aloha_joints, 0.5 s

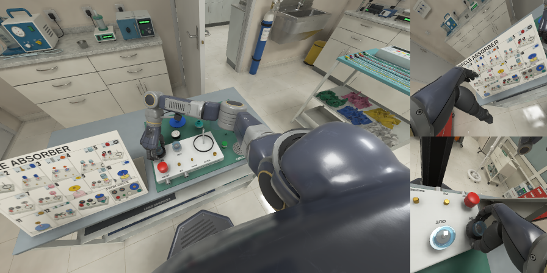R joints 13 68 -76 56 101 -90 -94, 478 -14 73, 1 0 -100, -69 73 -1, 50, tips 14 15 124, 24 80 125, 6 80 125, -10 40 63, -21 39 57. L joints -91 -67 146 124 83 -114 16, 320 370 309, 0 0 -100, -100 0 0, 96, tips 15 12 123, 21 -106 124, 4 -106 125, -13 -107 122, -28 -104 102. Torso joints 557. Base. Head -30 54. Camera 97 -36 629, 51 -30 -81, -50 -86 0
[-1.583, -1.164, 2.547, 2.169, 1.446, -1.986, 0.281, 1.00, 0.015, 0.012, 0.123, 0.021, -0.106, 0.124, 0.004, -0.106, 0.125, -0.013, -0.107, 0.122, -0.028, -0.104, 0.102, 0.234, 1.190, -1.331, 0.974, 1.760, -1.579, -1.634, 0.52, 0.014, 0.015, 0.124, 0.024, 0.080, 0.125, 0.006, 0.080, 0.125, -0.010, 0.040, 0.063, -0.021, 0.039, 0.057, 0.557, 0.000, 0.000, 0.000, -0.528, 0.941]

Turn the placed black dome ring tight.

[-1.581, -1.159, 2.544, 2.170, 1.442, -1.985, 0.277, 1.00, 0.015, 0.012, 0.123, 0.021, -0.106, 0.124, 0.004, -0.106, 0.125, -0.013, -0.107, 0.122, -0.028, -0.104, 0.102, 0.587, 0.995, -1.406, 1.547, 1.238, -1.099, -0.433, 0.36, 0.017, 0.031, 0.122, 0.023, 0.070, 0.124, 0.006, 0.070, 0.124, -0.009, 0.040, 0.058, -0.021, 0.040, 0.053, 0.559, 0.000, 0.000, 0.000, -0.528, 0.941]
